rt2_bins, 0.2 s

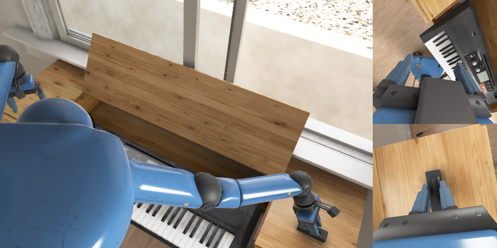R -8 -885 183, -35 -34 -87, -70 71 0, 24. L 638 -14 360, 0 0 -100, 0 -100 0, 94. Camera -321 -333 1231, 63 -19 -76, -27 -96 1

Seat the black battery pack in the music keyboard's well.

0 128 128 128 128 128 130 254 128 128 128 128 128 128 0
